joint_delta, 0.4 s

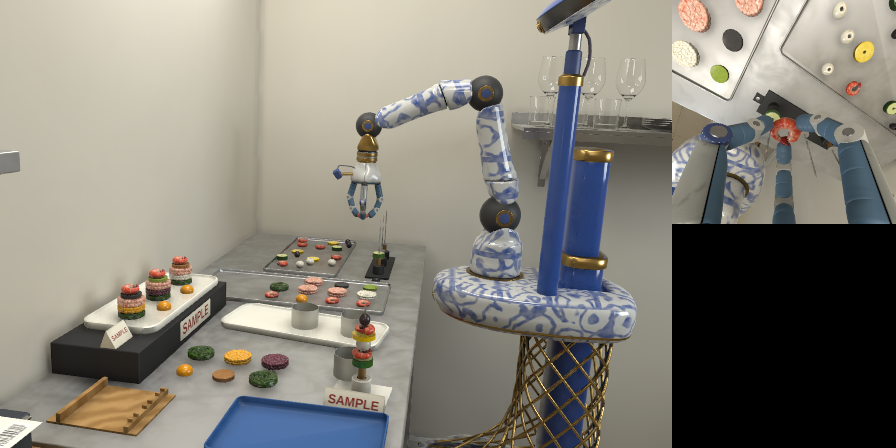R joints -9 6 -8 108 1 65 88, 444 12 186, 1 0 -100, 5 -100 0, 29, tips 0 -22 146, 21 11 146, -19 11 146. Torso joints 506. Base. Camera 233 1734 498, 16 -97 -20, -98 -17 4

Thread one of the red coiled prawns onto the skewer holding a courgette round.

R497405503543486558511485t500505498i494497497m507495496 B500500500
